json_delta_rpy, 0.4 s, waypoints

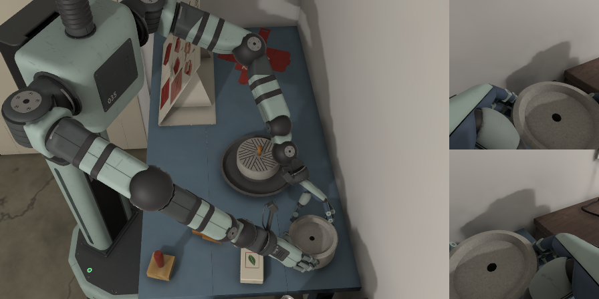R 659 -33 59, 21 70 -68, 92 -38 -10, 81, tips 5 -11 102, 13 95 101, 1 93 104, -11 84 102. L 657 46 63, 20 -70 -69, -93 -36 9, 81, tips 8 10 103, 12 -95 101, 1 -92 105, -11 -84 102. Base. Camera 731 -614 1167, -28 55 -78, 89 45 0

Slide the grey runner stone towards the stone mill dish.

{"right": {"position": {"x": -37.7, "y": 38.3, "z": 54.4}, "rotation": {"roll": 1.0, "pitch": -0.8, "yaw": 1.2}, "grip": 0.97, "thumb": {"thumb_x": 8.1, "thumb_y": 3.4, "thumb_z": 1.4}, "index": {"index_x": 3.3, "index_y": -9.1, "index_z": 3.6}, "middle": {"middle_x": 2.2, "middle_y": -6.1, "middle_z": 0.6}, "ring": {"ring_x": 1.0, "ring_y": 3.8, "ring_z": 0.0}}, "left": {"position": {"x": -39.9, "y": 17.8, "z": 54.0}, "rotation": {"roll": -1.0, "pitch": -0.9, "yaw": -1.5}, "grip": 0.94, "thumb": {"thumb_x": 5.2, "thumb_y": -7.4, "thumb_z": 2.4}, "index": {"index_x": 5.1, "index_y": 10.2, "index_z": 4.5}, "middle": {"middle_x": 2.1, "middle_y": 6.6, "middle_z": 0.9}, "ring": {"ring_x": 0.1, "ring_y": 0.4, "ring_z": 0.1}}}
